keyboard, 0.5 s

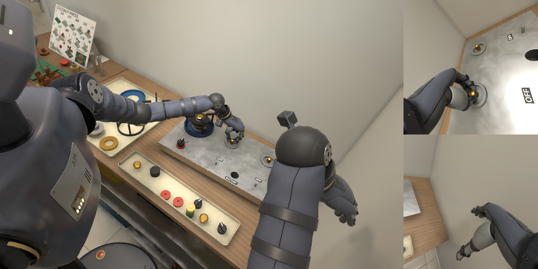R 270 439 244, 0 100 0, 100 0 6, 96, tips 15 -12 123, 21 106 124, 4 106 125, -13 107 122, -28 104 102. L 214 786 763, -1 100 0, -100 -1 7, 8, tips 16 -36 124, 24 -59 125, 6 -59 125, -10 -41 57, -21 -41 52. Base. Camera 871, 6 71 70, 100 -9 0

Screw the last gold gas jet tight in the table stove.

L> d1 r1 w1 e50 x8 thumb -1 0 0 ring -1 -1 -1 little 0 0 -1
